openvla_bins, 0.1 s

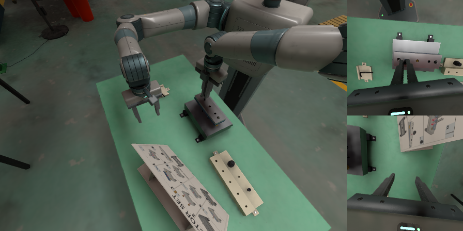R -108 0 662, 1 54 84, -90 38 -23, 72. L 152 -101 741, 2 54 84, 63 65 -43, 10. Base. Camera 741, -1 -54 -84

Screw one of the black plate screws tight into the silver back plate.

129 128 127 128 128 128 143 129 129 128 128 128 128 0 128 128 128
